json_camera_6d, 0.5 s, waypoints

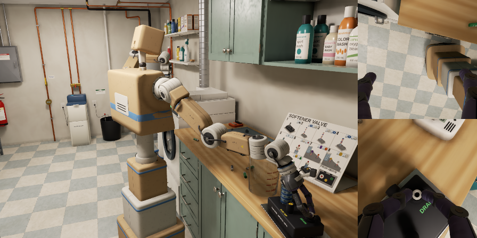R 450 319 919, 44 89 -12, -64 22 -74, 12, tips 0 -15 147, 0 13 146. L -87 -149 1986, 2 97 26, 53 21 -82, 126, tips 0 75 146, 0 -74 147. Base. Camera 642, -2 -97 -26
{"right": {"position": [0.450, 0.319, 0.919], "rotation": [0.628, -0.402, -0.666, -0.642, 0.215, -0.736], "gripper": 0.012, "thumb": [0.000, -0.015, 0.147], "index": [0.000, 0.013, 0.146]}, "left": {"position": [-0.087, -0.149, 1.986], "rotation": [0.845, -0.157, 0.511, 0.534, 0.207, -0.820], "gripper": 0.126, "thumb": [0.000, 0.075, 0.146], "index": [0.000, -0.074, 0.147]}, "base": [0.000, 0.000, 0.000]}

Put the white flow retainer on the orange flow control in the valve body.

{"right": {"position": [0.449, 0.311, 0.918], "rotation": [0.630, -0.402, -0.664, -0.639, 0.216, -0.738], "gripper": 0.025, "thumb": [0.000, -0.023, 0.147], "index": [0.000, 0.021, 0.146]}, "left": {"position": [-0.086, -0.149, 1.986], "rotation": [0.845, -0.156, 0.511, 0.534, 0.206, -0.820], "gripper": 0.126, "thumb": [0.000, 0.075, 0.146], "index": [0.000, -0.074, 0.147]}, "base": [0.000, 0.000, 0.000]}
